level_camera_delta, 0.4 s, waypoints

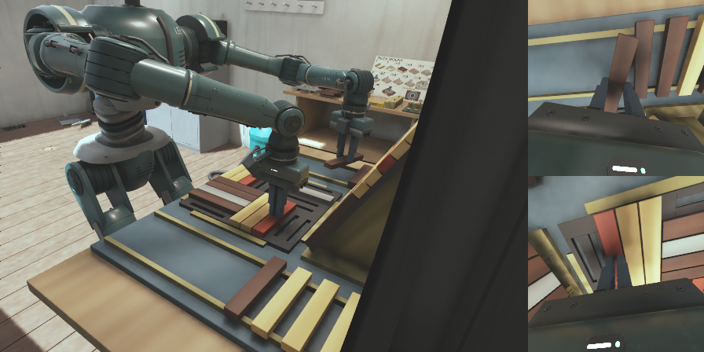R 51 383 626, 0 100 0, -84 0 54, 6. L 257 349 892, 0 100 0, 63 0 -78, 27. Base. Camera 436, 3 43 90, 100 -6 0

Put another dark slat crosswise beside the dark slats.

R494473469501500500536 L470494469500535500492 B500500500
